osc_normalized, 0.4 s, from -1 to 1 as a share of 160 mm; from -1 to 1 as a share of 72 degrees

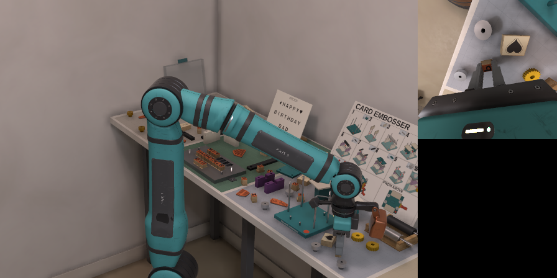R 242 -473 823, 0 0 -100, 92 39 0, 19. Camera -1311 -1061 1904, 75 51 -41, 56 -83 0

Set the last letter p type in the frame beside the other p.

[-0.005, 0.009, 0.205, 0.000, 0.000, 0.000, 1.00]
